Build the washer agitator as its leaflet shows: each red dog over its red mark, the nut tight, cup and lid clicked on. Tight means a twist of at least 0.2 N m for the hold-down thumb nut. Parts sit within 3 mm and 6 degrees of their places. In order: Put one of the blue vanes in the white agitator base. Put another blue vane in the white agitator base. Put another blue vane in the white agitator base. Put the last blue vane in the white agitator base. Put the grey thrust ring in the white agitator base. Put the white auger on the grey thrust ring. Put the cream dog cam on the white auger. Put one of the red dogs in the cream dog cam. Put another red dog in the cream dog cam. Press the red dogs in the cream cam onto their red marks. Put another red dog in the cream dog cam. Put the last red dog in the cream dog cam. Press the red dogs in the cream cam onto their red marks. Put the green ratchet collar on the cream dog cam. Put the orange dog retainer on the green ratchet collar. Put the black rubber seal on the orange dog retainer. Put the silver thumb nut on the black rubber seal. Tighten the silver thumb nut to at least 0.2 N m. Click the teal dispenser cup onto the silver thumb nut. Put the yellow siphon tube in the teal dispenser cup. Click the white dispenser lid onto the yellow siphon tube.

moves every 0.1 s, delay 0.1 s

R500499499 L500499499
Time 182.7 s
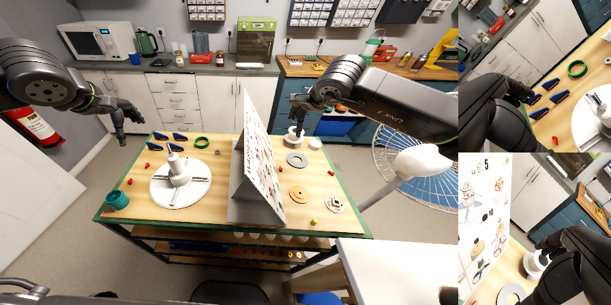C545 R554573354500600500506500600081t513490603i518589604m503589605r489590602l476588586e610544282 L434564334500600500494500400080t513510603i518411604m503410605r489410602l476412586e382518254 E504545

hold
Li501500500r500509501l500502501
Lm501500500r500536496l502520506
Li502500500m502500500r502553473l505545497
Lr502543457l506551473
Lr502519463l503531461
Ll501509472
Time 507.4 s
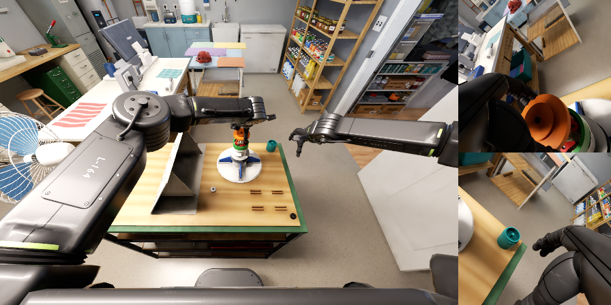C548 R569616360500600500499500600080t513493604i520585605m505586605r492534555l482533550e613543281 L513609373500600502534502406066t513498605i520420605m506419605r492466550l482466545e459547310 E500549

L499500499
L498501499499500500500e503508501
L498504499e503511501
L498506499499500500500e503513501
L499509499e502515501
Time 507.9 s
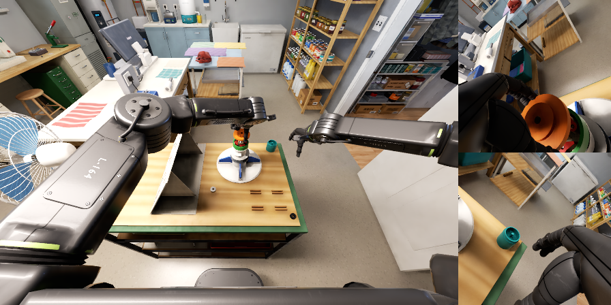C548 R569616360500600500499500600080t513493604i520585605m505586605r492534555l482533550e613543281 L513610373500600501534501406066t513498605i520420605m506419605r492466550l482466545e458549310 E500549

L499513498e501521500
L499515499e500524499
L498518498e500527499
L498517499
L498516498
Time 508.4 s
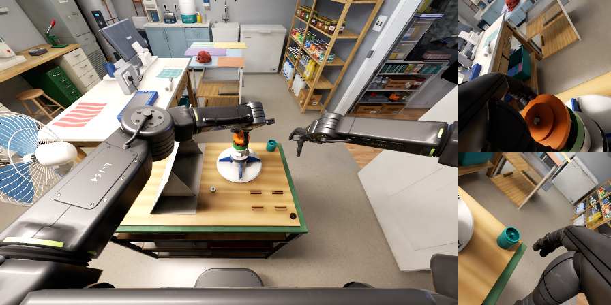C548 R569615360500600500499500600080t513493604i520585605m505586605r492534555l482533550e613543281 L513617373499600500534500406066t513498605i520420605m506419605r492466550l482466545e458557310 E500549

L499511499
L499506498
Lt499494500
hold
hold
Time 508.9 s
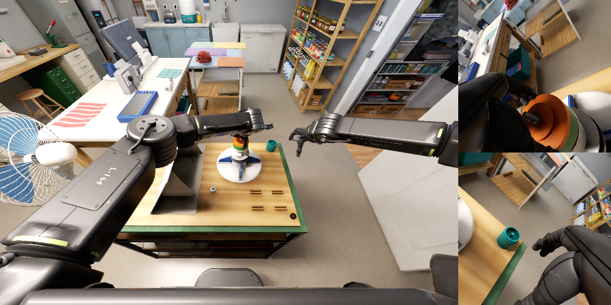C548 R569615360500600500499500600080t513493604i520585605m505586605r492534555l482533550e613543281 L513620373499600501534501406066t512498605i520420605m506419605r492466550l482466545e458560310 E500549

hold
hold
L497500499
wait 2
Lt501494501i499505501
hold
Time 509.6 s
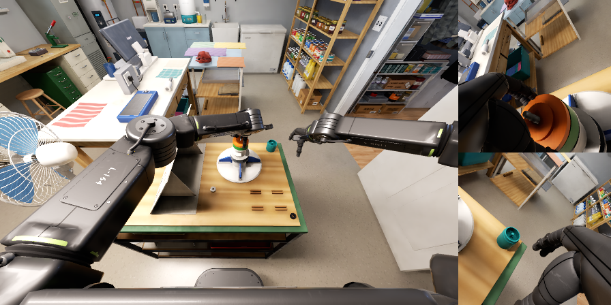C548 R569615360500600500499500600080t513493604i520585605m505586605r492534555l482533550e613543281 L513620373499600501534501406066t512499605i519420606m506419605r492466550l482466545e458560310 E500549

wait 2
R498511479500493500500t500504500i500496500m501496500e511513487 Lt501496500i500503500m500501500
R497523459500486500500t500510500i500490500m501490500e520520474 Lt500499500i500501500m500501500
R497532443500481500500t500512500i500488500m500487500 Lt500501500i500499500m500499500
R496534437500478500500t500511500i500489500m500488500e524524462 L498498498t500501500i500498500m500498500
R496536435500477500500t500512500i500489500m500488500 L498494498t500502500i500498500m500497500
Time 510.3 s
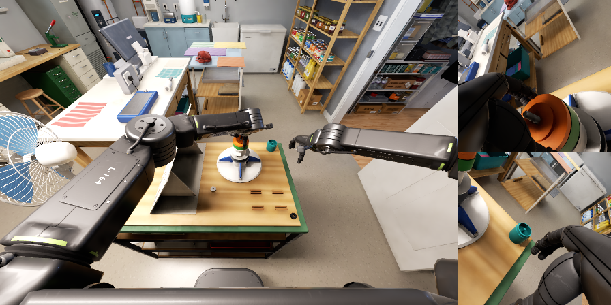C548 R569622348500600500485500599058t513504605i520574605m505575605r492534555l482533550e620549272 L513619373499600500534501406068t512500605i520419605m506419605r492466550l482466545e458559310 E500549

R495537434500477500500t500502500i500499500m500498500 L496488499t500503500i500497500m500497500
R495537434500477500500t500512499i500495500m500495500r500500499l500500499 L490479498500503500500t500505500i500496500m500496500r500500502l500500501e488482502
R495537434499477500500t500501500i500497500m500498500r500500501l501500500e513518462 L481471496500506500500t500505500i500498500e476467504
R495537434499477500500t500504500i500495500m500495500r500500501 L467465493500510500500i500499500l500500501e459457502
R496537436499478500500t500506499i500496499m500496499 L456461491500513500500r500500502l500500501e446459499
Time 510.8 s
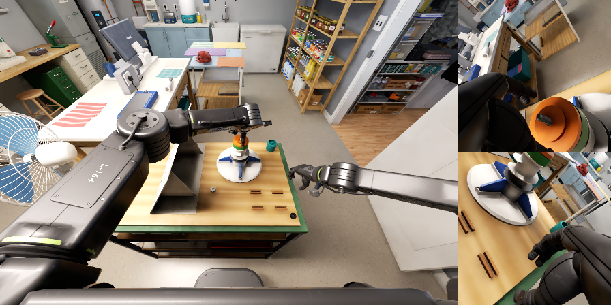C548 R567637323500600500455500589039t513514604i520565606m505566605r492533555l482533550e626557256 L509613373499600501530501405079t512506604i520415605m506414605r492466552l482466546e450551311 E500549

R496537446500481500500t501522495i499490498m500490497r500500498l500500498 L448459490499515500500l500500501e437466494
R496536458500486500500t500501500i500498500m500499500r500501500l499500500e501512489 L445459490499516500500r500500502l500500501e435471488
R497526474500491501500i500502501r500500501 L444460490499516500500m499500501r500500502l500500501e434477483
R499515486r500500501l500500501 L443463490499516500500l500500501e437480479
L441468489499516500500m500501500l501501502e437485474
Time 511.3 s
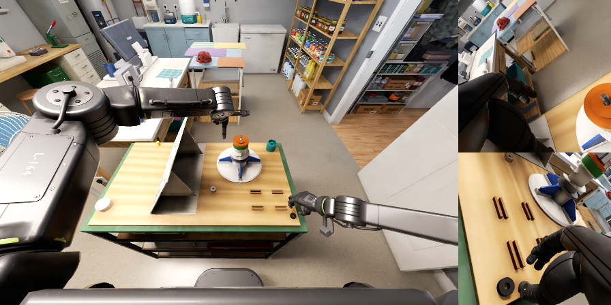C548 R567651305500600501436500577030t513519604i520561605m505562605r492534556l482533550e628561251 L489597370500600501510501401080t512507604i520414605m505414605r492466555l481466548e424539307 E500549

R499501497t500498500 L438473489500516500500e436496470
L435478488500516499500e439500467
L433481488500517500500
L432482489500517500500
L433482489500517500500
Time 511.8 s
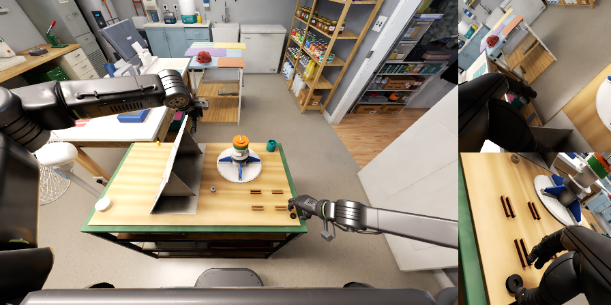C548 R567652305499600501436499577033t513517604i520562606m505562605r492534556l482533550e628561251 L465588366500600501487501401080t512507604i520414605m506415605r492466555l482467550e400538293 E500549

L433482489499516500500
L434483488499516500500
L434483488500516499500
L438484489500515499500
L454488492500511500500
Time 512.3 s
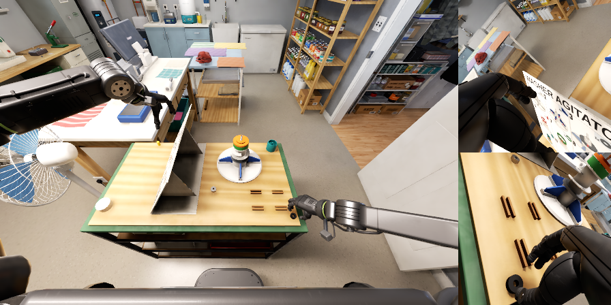C548 R567652305499600500436499577033t513517604i520562606m505562605r492534556l482533550e628561251 L436580361501600501463501407080t512507604i520414605m506415605r492466555l482467550e385542277 E500549

hold
L490497497500503500500
hold
L500499499
hold
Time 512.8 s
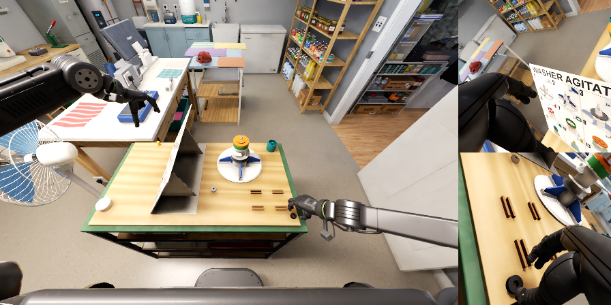C548 R567652305500600500436499577033t513517604i520562606m505562605r492534556l482533550e628561251 L429579360501600501458501409080t512507604i520414605m506415605r492466555l482467550e382543274 E500549

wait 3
L501499499
R499500500
L501499499
hold
hold
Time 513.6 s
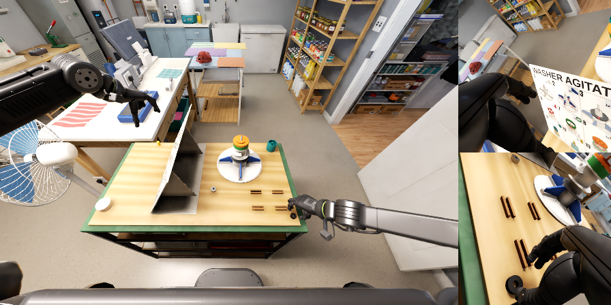C548 R566652305500600500436499577033t513517604i520562606m505562605r492534556l482533550e628561251 L430578361501600501458501409080t512507604i520414605m506415605r492466555l482467550e383542274 E500549

R501502499500500499500
R502506499
R502512499499500499500e498508504
R501518499e497513505 Le501496501
R501521499e496516505
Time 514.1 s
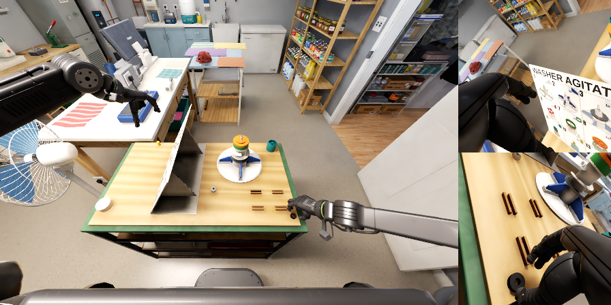C548 R567655305501600500436501577033t513517604i520562606m505562605r492534556l482533550e627563252 L430578361501600501458501409080t512507604i520414605m506415605r492466555l482467550e383542274 E500549

R500520499e496516504
R500514499
hold
hold
R500501499
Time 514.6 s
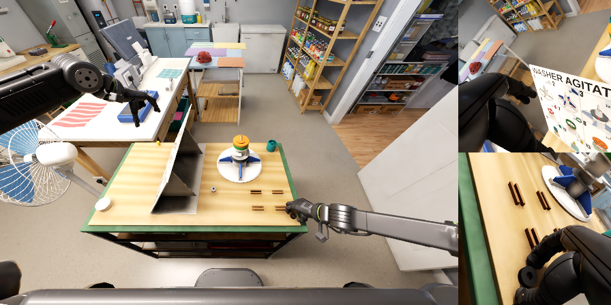C548 R567661305501600499436501577033t513517604i520562606m505562605r492534556l482533550e626567253 L430578361501600501458501409080t512507604i520414605m506415605r492466555l482467550e383541274 E500549

hold
Ri501500500m500500501
Rt500505501i500494500m500495501
Rt500511500i500488500m500490500
Rt500510500i500490500
Rt500505499i500497499m500495499r500500499l500500499
Rt501504498r500500498l500500498
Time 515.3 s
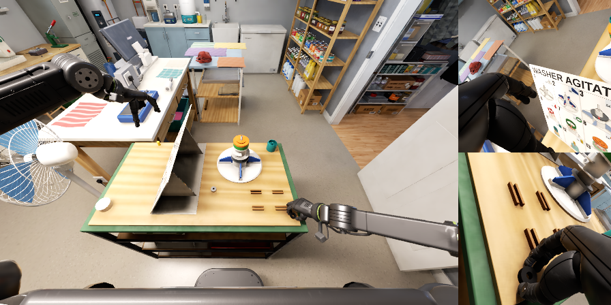C548 R567660305500600500436500577019t512523605i520555606m505555606r492534556l482533550e627567253 L430579361501600501458501409080t512507604i520414605m506415605r492466555l482467550e383541274 E500549

Rr500500497
Rt501505499i499495499m500497499l501500498
Rr500500498l501501498
hold
hold
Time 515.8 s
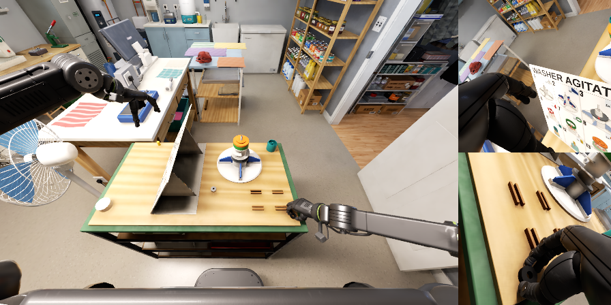C548 R567661305500600500436501577019t513524604i520555605m505556605r492534552l482533547e626567253 L430578361501600501458501409080t512507604i520414605m506415605r492466555l482467550e383541274 E500549

R497487503500502500500
R492473509500504500500t500505499i500497499r500501499
R484458519500507500500
R478450526500510500500
R473445532500512500500
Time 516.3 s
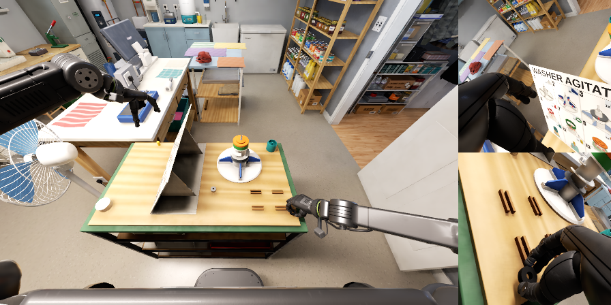C548 R564652309500600500440501580019t513524604i520554605m505555605r492534551l482534546e626565254 L430578361501600501458501409080t512507604i520414605m506415605r492466555l482467550e382541274 E500549

R472443535500513500500
R471442535500514500500
R471443536500514500500
R469447537501514500500e483493542
R467452541501514500500
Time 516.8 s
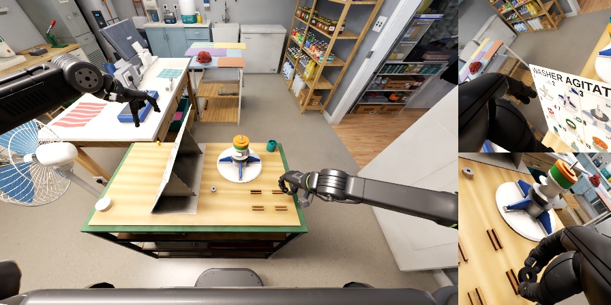C548 R553629324500600499456501590019t513524604i520554605m505555605r492535551l482534546e623563265 L430578360501600501458501409080t512507604i520414605m506415605r492466555l482467550e383541274 E500549

R463461546501514500500
R459470550500514500500
R457476553500513500500
R456479554501513500500
R455479555501514500500
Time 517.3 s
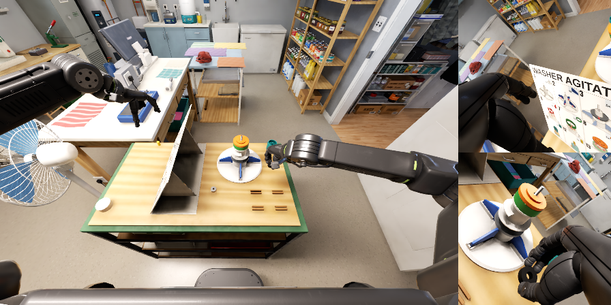C548 R537616343500600499474501597019t513524604i520554605m505555605r492535551l482534546e608562287 L430579360501600501458501409080t512507604i520414605m506415605r492466555l482467550e383541274 E500549

R455480554501514500500
R455480554501514500500
R457482553501514500500e438484538
R463489547502512500500e443485530
R470496538502510500500
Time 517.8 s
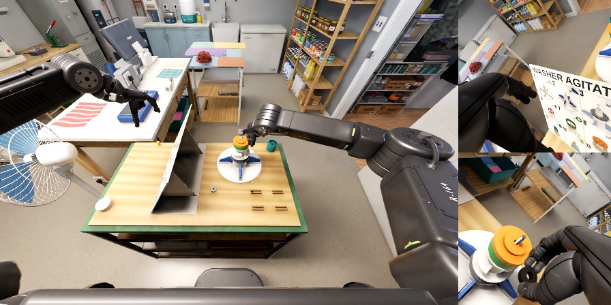C548 R520608365500600498493502600019t513524604i520554605m505555605r492535551l482534546e585558305 L430578360501600501458501409080t512507604i520414605m506415605r492466555l482467550e383541273 E500549

R482500524
L502499498
R499501504
hold
hold
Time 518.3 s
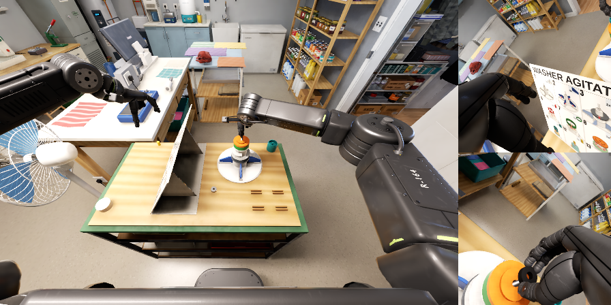C548 R513608373500600499500501600019t513524604i520554605m505555605r492535551l482534546e577557308 L430579360502600501458501409080t512507604i520414605m506415605r492466555l482467550e383541273 E500549

hold
hold
hold
R502499498
hold
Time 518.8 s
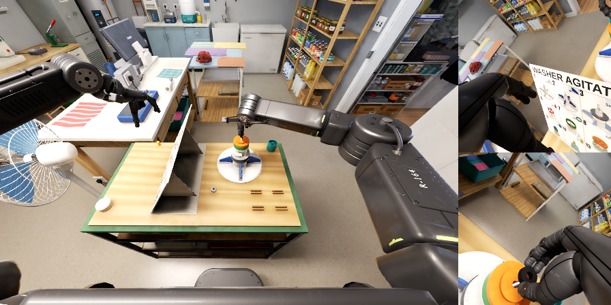C548 R513608374500600500500500600019t513524604i520554605m505555605r492535551l482534546e577557308 L430579360502600501458501409080t512507604i520414605m506415605r492466555l482467550e383541273 E500549

hold
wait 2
R502500499500500499500
R503501499
R503503499500500498500
R503504499
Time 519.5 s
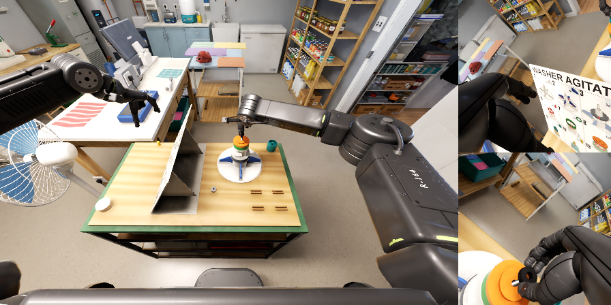C548 R514609374501600499500501600019t513524604i520554605m505555605r492535551l482534546e577557308 L430579360502600501458501409080t512507604i520414605m506415605r492466555l482467550e383541273 E500549

hold
hold
hold
hold
R501501498
R501504498
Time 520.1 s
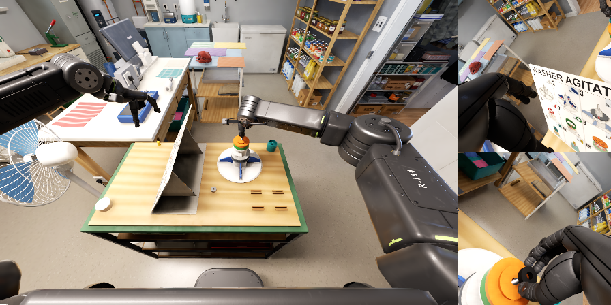C548 R514610374502600499500501600019t513524604i520554605m505555605r492535551l482534546e577558308 L430579360502600501458501409080t512507604i520414605m506415605r492466555l482467550e383541273 E500549

R502508498
R502512499
R501514499
R501515499
hold
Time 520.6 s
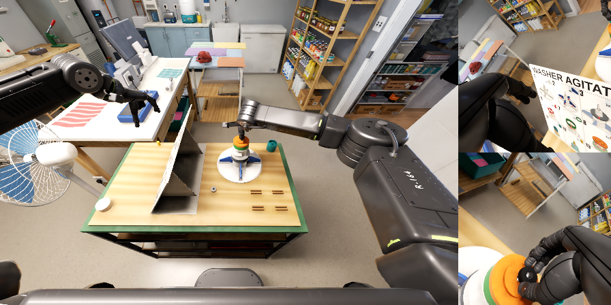C548 R514614374502600499500501600019t513524604i520554605m505555605r492535551l482534546e576560307 L430579360502600501458501409080t512507604i520414605m506415605r492466555l482467550e383541273 E500549

R501505498
hold
hold
hold
Rt501504499m500498500
Rt500501500i500499500m500499500
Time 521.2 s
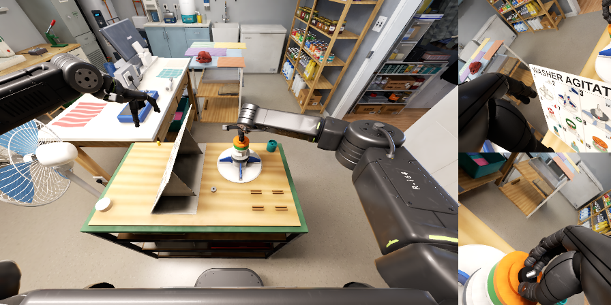C548 R514616373502600499500501600019t513524604i520554605m505555605r492535551l482534546e576561307 L430579360502600501458501409080t512507604i520414605m506415605r492466555l482467550e383541273 E500549

Rt500499500i500501500m500501500
Rt500499500i500502500
Rt500498500i500502500m500502500
Rt500497500i500503500m500503500
Rt500496500i500504500m500504500r500500501
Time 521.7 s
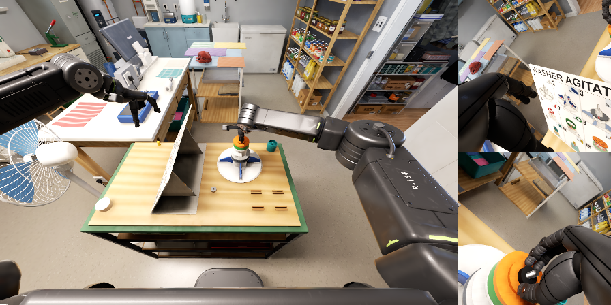C548 R514616373502600499500501600023t513522605i520556605m506557606r492535551l482534546e576561307 L430579360502600501458501409080t512507604i520414605m506415605r492466555l482467550e383541273 E500549

Rr500500502l500500501
hold
Rr500500502l500500501
Rl500500501
Rr500500502l500500501
Rl500500501
R501497499l500500501
R501494499r500499501
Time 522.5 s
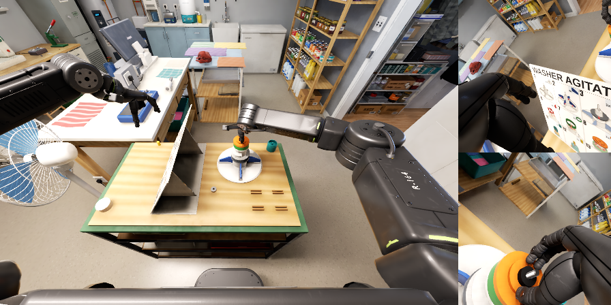C548 R514616373502600499500501600030t512518605i520560605m506561606r492534555l482534549e576561307 L430579360502600501458501409080t512507604i520414605m506415605r492466555l482467550e383541273 E500549

R501488499
R501484499
R501486499l500499501
R501491498
hold
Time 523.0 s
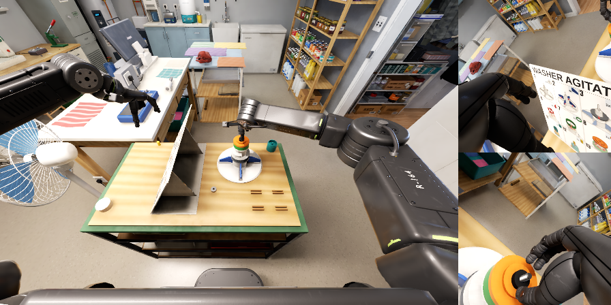C548 R514612374502600499500501600030t512518605i520560605m506561606r492533556l482533550e577558308 L430579360502600501458501409080t512507604i520414605m506415605r492466555l482467550e383541273 E500549

hold
hold
hold
R499489485500498500500t500497500i500504500m500503500
R497481470500495500500e513479497
R495480457500493501500e517469495 Le501502502
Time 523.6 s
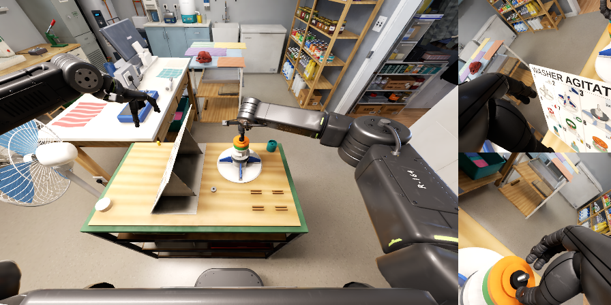C548 R514610371502600499499501600033t512517605i520562605m506562606r492533556l482533550e579556307 L430579360502600501458501409080t512507604i520414605m506415605r492466555l482467550e383541273 E500549

R496489451500493500500e517474494
R496505453499492500500e515489494
R496522458499492500500e510503496
R497536465499492500500
R497542470499493500500
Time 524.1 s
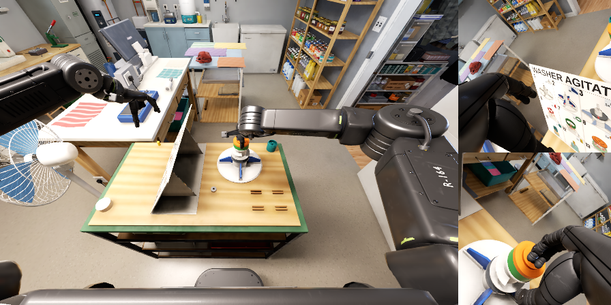C548 R512610355502600501488500599036t512515605i520564605m506564606r492533556l482533550e585552305 L430579360502600501458501409080t512507604i520414605m506415605r492466555l482467550e383542274 E500549

R498532479499495500500
hold
hold
hold
hold
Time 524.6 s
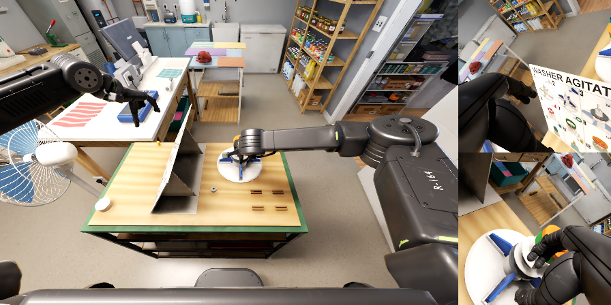C548 R511619348502600500483501599036t512515605i520564605m506564606r492533556l482533550e585556305 L430578360502600501458501409080t512507604i520414605m506415605r492466555l482467550e383542274 E500549

R501500499
B500504500
B500515500
B500528499
L494501498500500500500 B499536498
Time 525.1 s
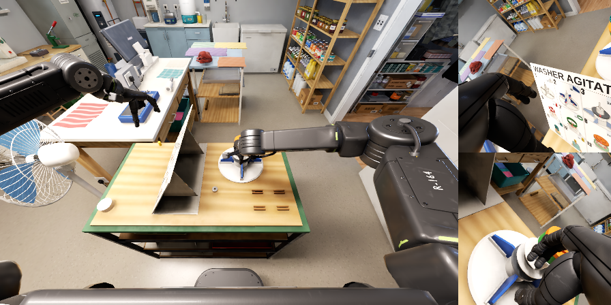C548 R510620348501600500483501599036t512515605i520564605m506564606r492533556l482533550e582556305 L429578360501600501458501409080t512507604i520414605m506415605r492466555l482467550e380542273 E500549

B499535499
B500526500
hold
hold
hold
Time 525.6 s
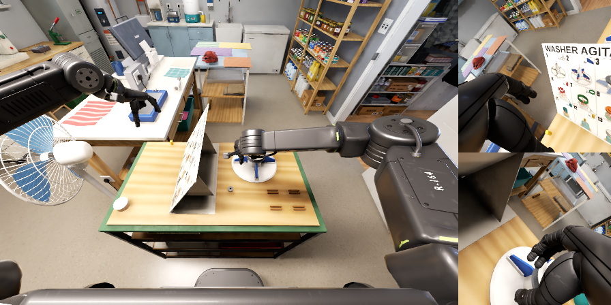C548 R513619348503600500483501599036t512515605i520564605m506564606r492533556l482533550e589556304 L432579360501600501458501409080t512507604i520414605m506415605r492466555l482467550e386541274 E500549

hold
hold
hold
L496500499
hold
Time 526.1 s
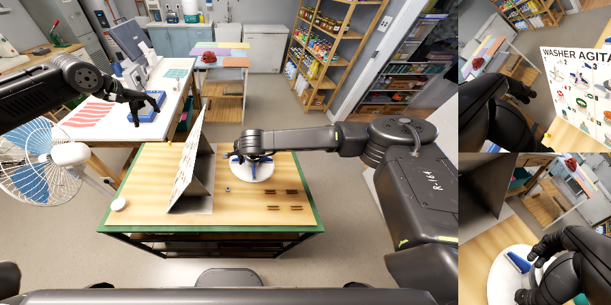C548 R511619348503600500483501599036t512515605i520564605m506564606r492533556l482533550e586556305 L430579360501600501458501409080t512507604i520414605m506415605r492466555l482467550e384542274 E500549

hold
hold
hold
hold
hold
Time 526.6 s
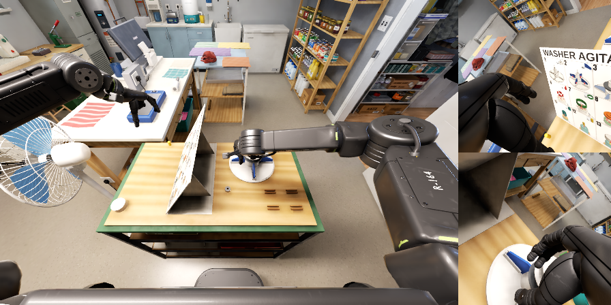C548 R511620348502600500483501599036t512515605i520564605m506564606r492533556l482533550e585556305 L430578360501600501458501409080t512507604i520414605m506415605r492466555l482467550e383542274 E500549

R499502498
R494515491500497500500
R487531483500494501500
R481543477500492501500
R478548474500491501500
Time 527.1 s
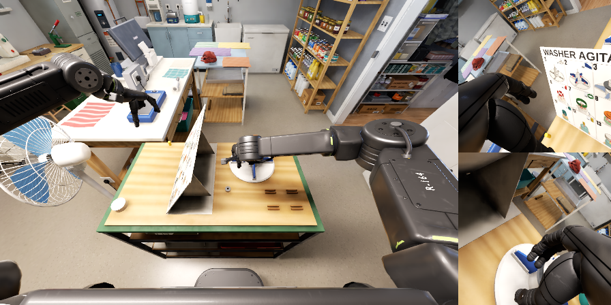C548 R507627344502600500478501598036t512515605i520564605m506564606r492533556l482533550e583560305 L430578360501600501458501409080t512507604i520414605m506415605r492466555l482467550e383542274 E500549

R478550473500491501500
R479549474501491501500
R484546478501493501500
R488541483500494501500
R494528489
